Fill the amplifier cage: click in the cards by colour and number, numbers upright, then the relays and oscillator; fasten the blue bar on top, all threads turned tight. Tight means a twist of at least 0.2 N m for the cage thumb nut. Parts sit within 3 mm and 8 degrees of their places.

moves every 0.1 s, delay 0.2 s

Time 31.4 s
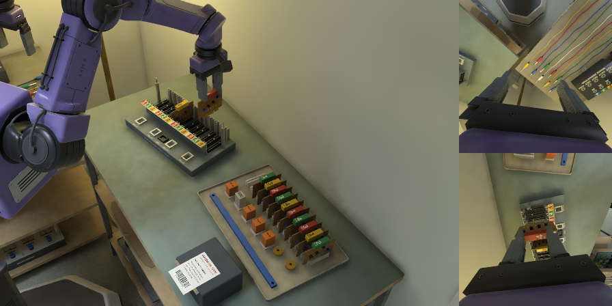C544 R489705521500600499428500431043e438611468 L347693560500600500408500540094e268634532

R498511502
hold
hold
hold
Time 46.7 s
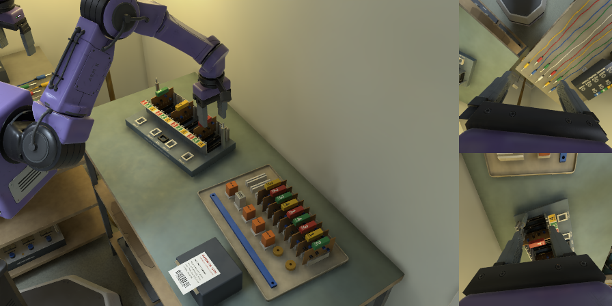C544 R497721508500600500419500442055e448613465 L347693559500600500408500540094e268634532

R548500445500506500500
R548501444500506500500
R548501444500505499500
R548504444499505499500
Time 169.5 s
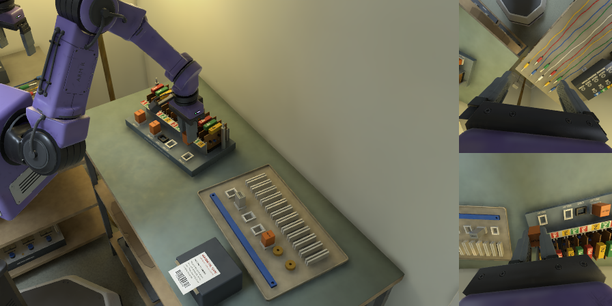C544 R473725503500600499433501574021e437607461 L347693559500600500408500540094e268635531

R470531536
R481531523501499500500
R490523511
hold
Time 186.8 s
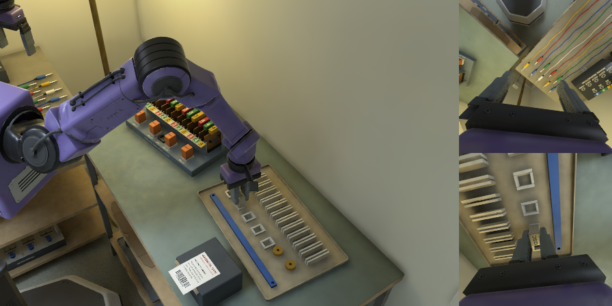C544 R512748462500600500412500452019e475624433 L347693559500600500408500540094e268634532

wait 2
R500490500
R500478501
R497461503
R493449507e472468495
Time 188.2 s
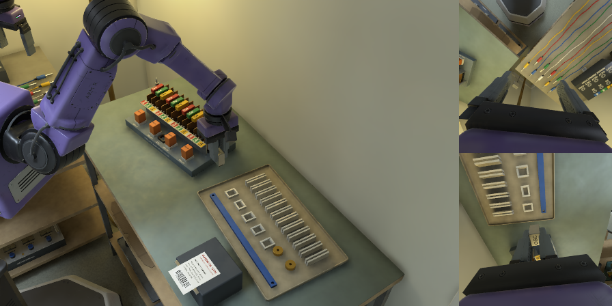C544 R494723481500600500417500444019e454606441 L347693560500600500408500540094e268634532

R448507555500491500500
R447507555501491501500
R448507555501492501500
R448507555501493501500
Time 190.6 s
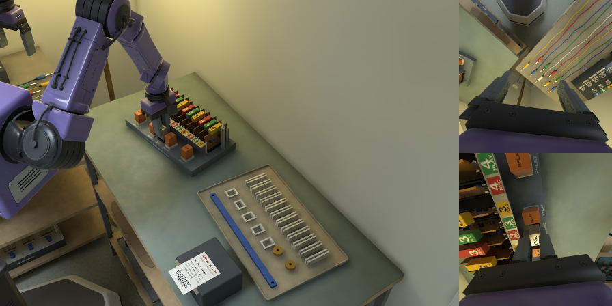C544 R454742523500600500429500430019e441619476 L347693559500600500408500540094e268634532

hold
R500514500
R500507500
R500500500
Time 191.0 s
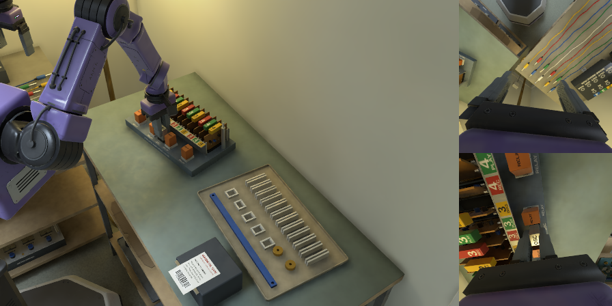C544 R454742523500600501429501430019e441619477 L347692559500600500408500540094e268634532

R500498500
hold
hold
hold
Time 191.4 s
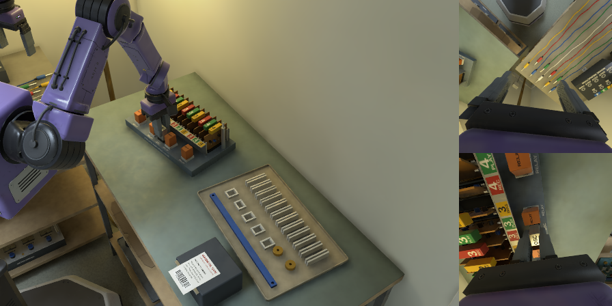C544 R454742523500600500429500430019e440619476 L347693560500600500408500540094e268634532

R500498500
hold
R500500500500500500500
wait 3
R500500500500500500510
R500500500500500500506
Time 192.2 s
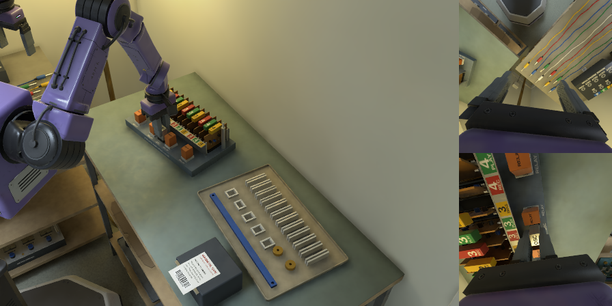C544 R454742523500600500429500430019e441619476 L347693559500600500408500540094e268634532

hold
hold
R500496499
R500487499
R502478497
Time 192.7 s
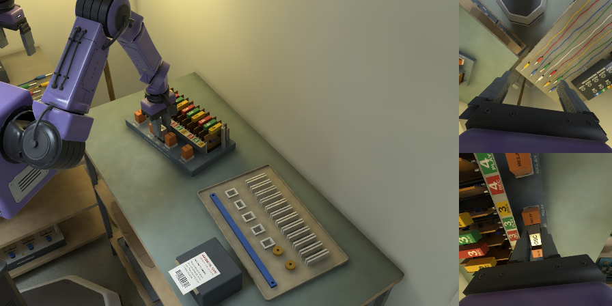C544 R454742523500600500429500430025e441619476 L347693559500600500408500540094e268634532

R507475490
R514478479500501500500
R524484464499503500500
R533490453500505500500
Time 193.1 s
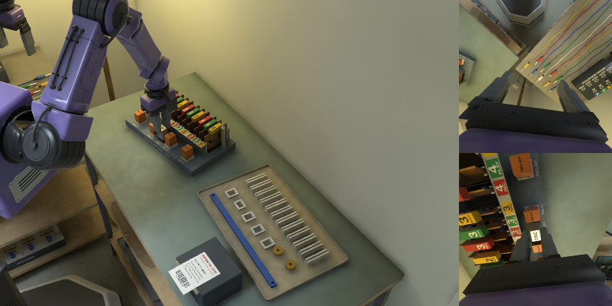C544 R455736522500600501429500430025e441614471 L347693560500600500408500540094e268634532

R538494445500506500500
R540497440500507500505
R541498439499508500500
R541499438499508500504
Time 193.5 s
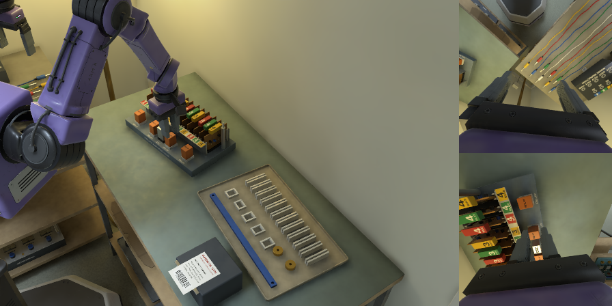C544 R465733507500600501425501433026e446609460 L347693560500600500408500540094e268634532

R541499439499509500500
R541499438499509500504
R542499438499509500500
R542499438499509500500
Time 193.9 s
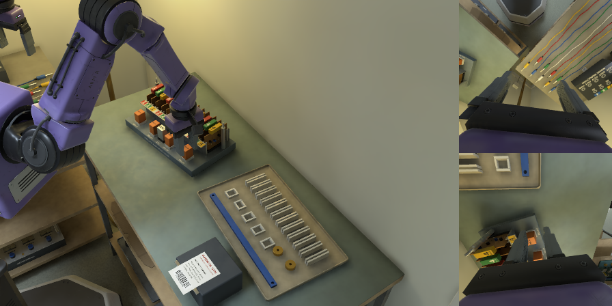C544 R479732488500600501420500441038e453607448 L347693559500600500408500540094e268634532

R542498438499508500500
R541499439499507499500e510502468
R540499441500506499500e507502478
R537501446500504499503e505503489
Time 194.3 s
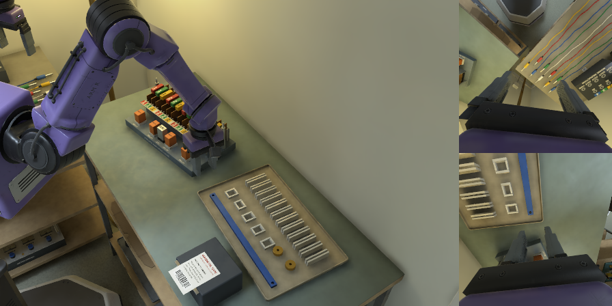C544 R492732469499600500414499448038e458607435 L347693559500600500408500540094e268634532

R530504456e506504497
R522505469499501499500e506505501
R513504482e505504503
hold
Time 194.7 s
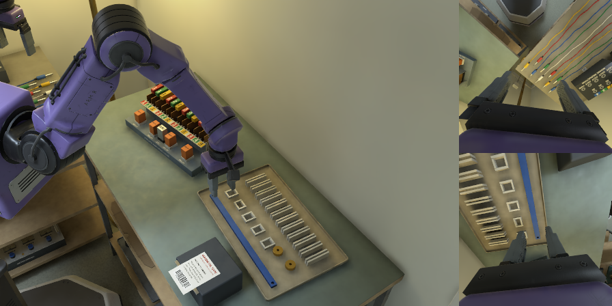C544 R503732453499600501412500452041e460609432 L347693559500600500408500540094e268634532

hold
hold
R500500500
hold
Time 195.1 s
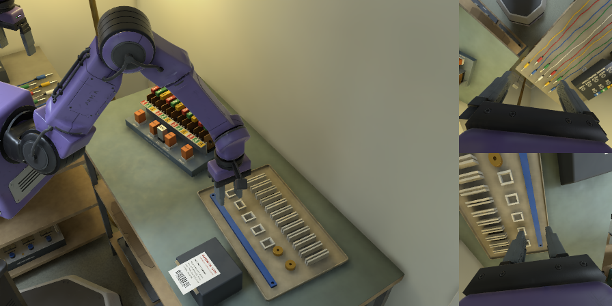C544 R505733450500600500412500452041e460609433 L347693559500600500408500540094e268634532

hold
R504504491500500500495e504503499
R510510481500500500486e509508498
R516521468e519516491
R521532461e527524485
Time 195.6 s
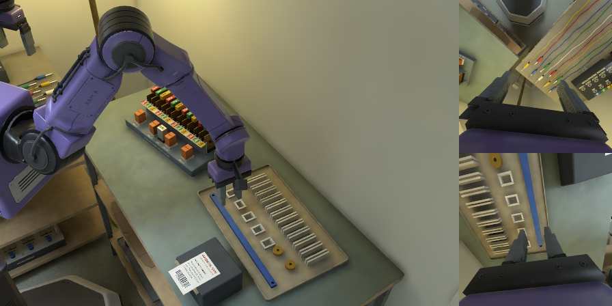C544 R506734448500600500412500452027e461610433 L347693560500600500408500540094e268634532

R518543465e532531485
R513548474500500500500e532535490
R507543486
R503534494
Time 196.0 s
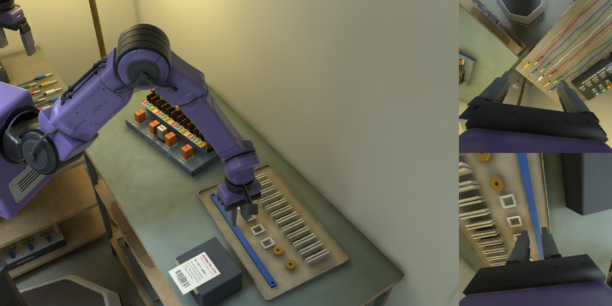C544 R512746437500600500412500452027e470618428 L348693559500600500408500540094e268634532

R500520498
hold
R500503500
R500501500500500500479
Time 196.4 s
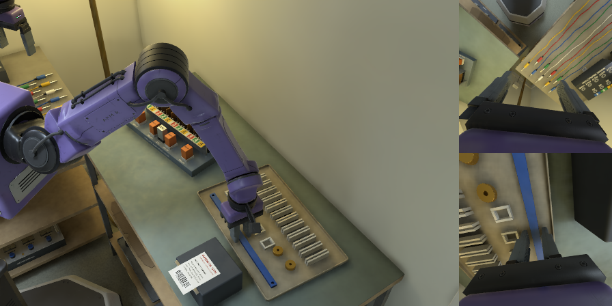C544 R513755436500600500412500452027e475625428 L347693560500600500408500540094e268634532

hold
hold
hold
hold
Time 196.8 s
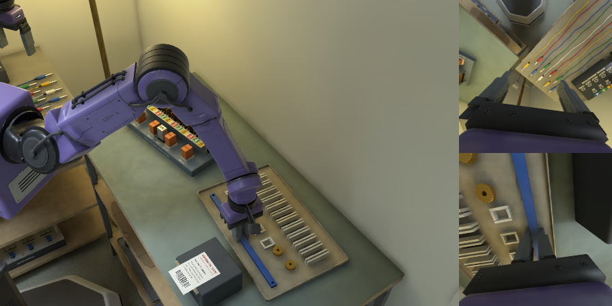C544 R513755435500600500412500452015e475625428 L347693559500600500408500540094e268634532

hold
R500490501
R499480503
R495467513
R490459526
R484459542500499500500
R480463554500498500500
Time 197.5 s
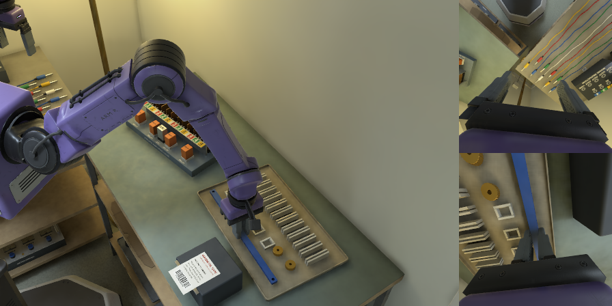C544 R512749437500600500412500452015e471619430 L348693559500600500408500540094e268634532

R477471561500496500500
R476477565500495500500
R475481567500494501500
R475484568500494501500
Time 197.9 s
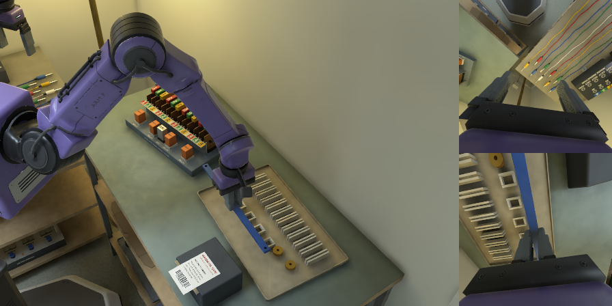C544 R506737454500600500413500450015e462611439 L347693559500600500408500540094e268634532

R474486569500493501500
R475486569501493500500
R475487570501493500500
R474487569501493500500
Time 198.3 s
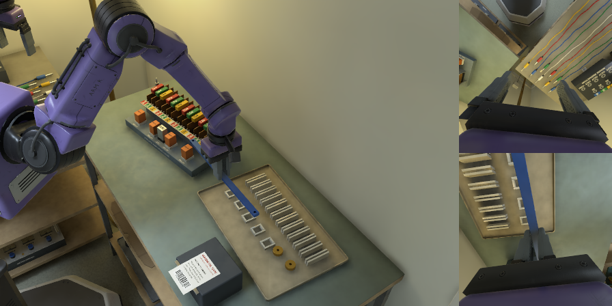C544 R498732475500600499417499444015e455610450 L347693559500600500408500540094e268634532

R475486569501493500500e481504533
R474486569501493500500
R474486569501493500500
R474487570500493500500
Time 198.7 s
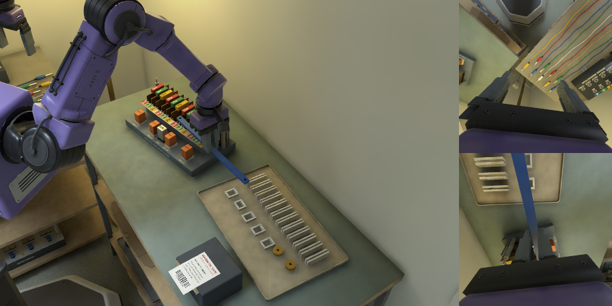C544 R490728497500600500421500438015e449610460 L347693559500600500408500540094e268634532

R475487569500493501500
R475487569500494501500
R476487566
R477489562501497500500
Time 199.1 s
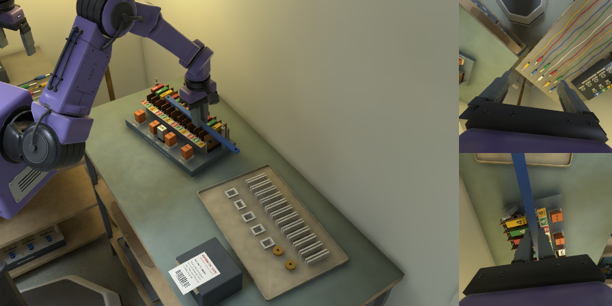C544 R483724516500600499426500433015e445613467 L347693559500600500408500540094e268634532

R481494551
R485499539
R491501523
hold
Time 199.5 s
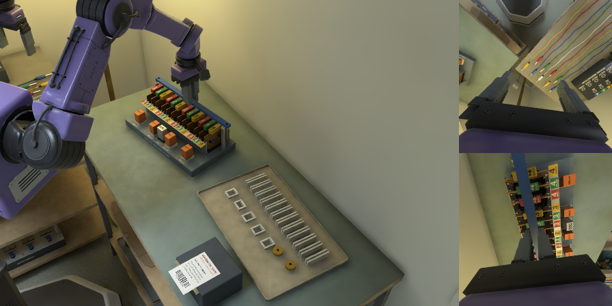C544 R475721538500600499429499430015e441620478 L347693560500600500408500540094e268634532

hold
hold
hold
R500500500
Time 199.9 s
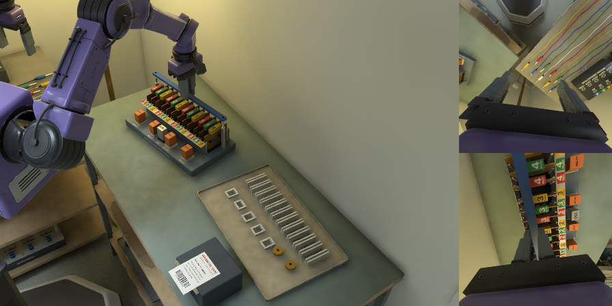C544 R473721542500600500429500430015e440622479 L347693559500600500408500540094e268634532

R500501500
R500503499
R500505499
R500507499
R500508499
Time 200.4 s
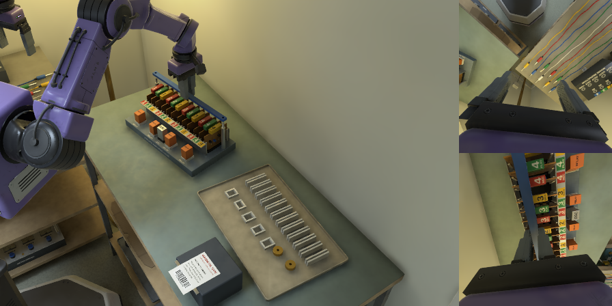C544 R473722542500600500429500430015e440622479 L347693560500600500408500540094e268634532

R500508500
R500507499
R500507500
R500507500
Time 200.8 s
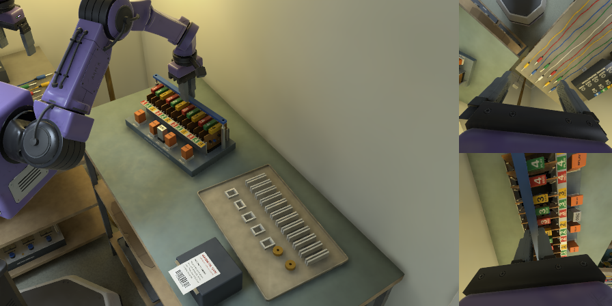C544 R473724542500600500429500430015e441623480 L347693560500600500408500540094e268634532

R500507500
R500507500
R500507500
R500507500
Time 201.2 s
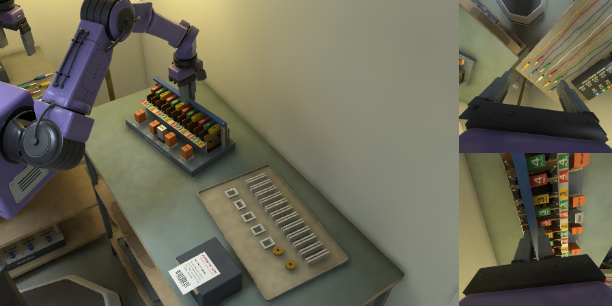C544 R473727542500600500429500430015e441624481 L347693559500600500408500540094e268634532

R500506500
hold
hold
hold
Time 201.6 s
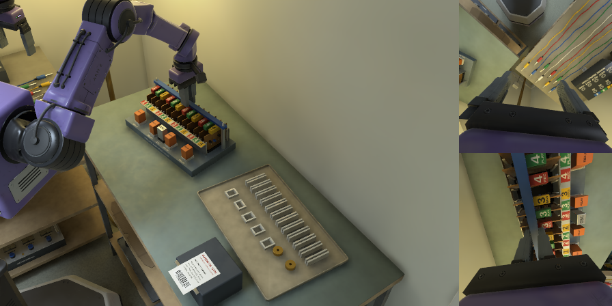C544 R473729542500600500429500430015e442625481 L347693559500600500408500540094e268634532

R500500500
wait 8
R500500500500500500510
R500500500500500500508
hold
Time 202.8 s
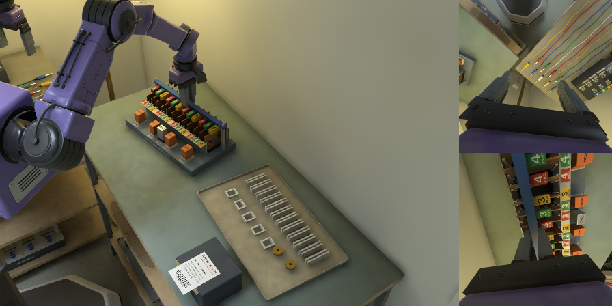C544 R473729542500600500429500430015e442625481 L347693559500600500408500540094e268634532

hold
R500496499
R501488498
R504480491
R511475478
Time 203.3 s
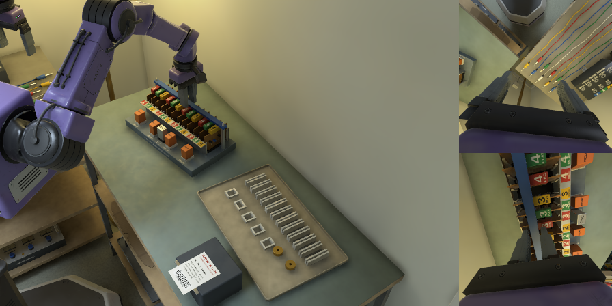C544 R473728542500600500429500430023e442624481 L347693559500600500408500540094e268634532

R518477463
R525485450500501500500
R530495442500502500500
R531503438500504500500
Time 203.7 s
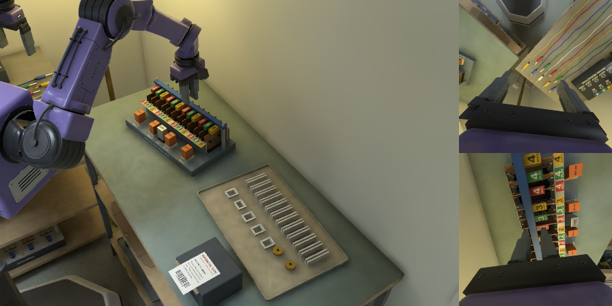C544 R477721535500600500429500430023e443617474 L347693560500600500408500540094e268634532

R532509437499504500500
R532512437499505500500
R532514437499505500504
R531514437500505500500e518496474
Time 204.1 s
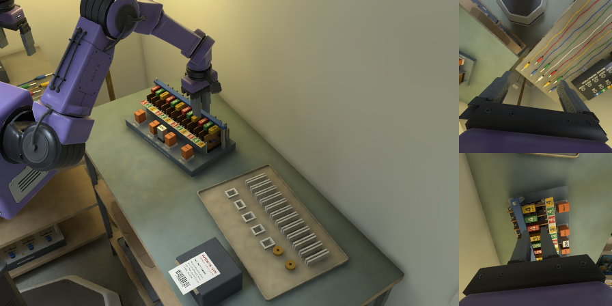C544 R487722516500600500426500433023e449613463 L347693559500600500408500540094e268634532

R531515437500505500503
R531515437500506500500
R532515437499506500503
R532515437499506500500
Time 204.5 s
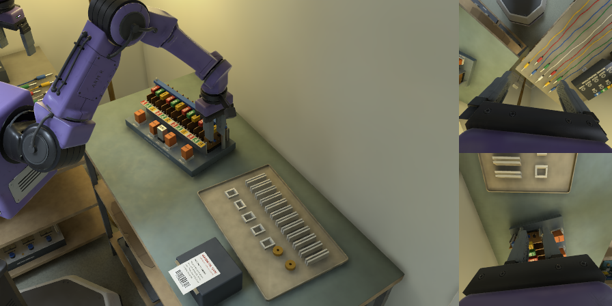C544 R498726496500600501422500437030e455612455 L347693559500600500408500540094e268634532

R532516437499506500504
R532515437500506500500
R532515437500506500500
R531515437500505499500
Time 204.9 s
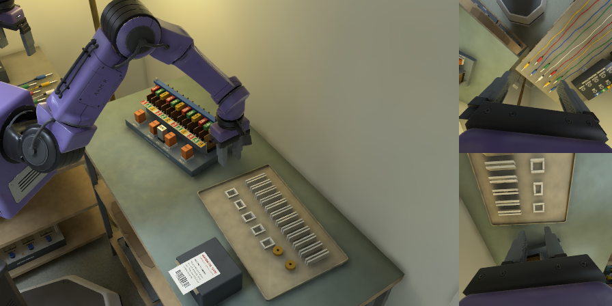C544 R508731476499600500418500442037e462613445 L347693559500600500408500540094e268634532

R531516437499505499505
R531516438499505499500
R532515437499505500500
R532515437500504500500
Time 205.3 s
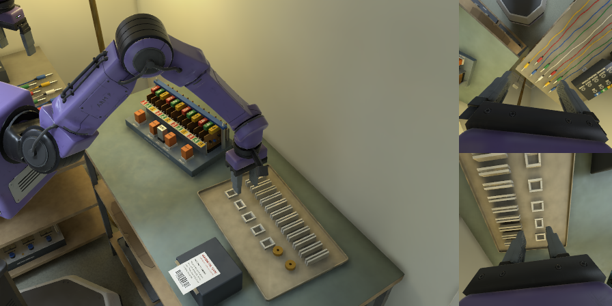C544 R518736456500600501415500447042e469617435 L347693559500600500408500540094e268634532

R531515438500504500500e517521477
R530516440e516522485
R526515448e514521492
R521515459
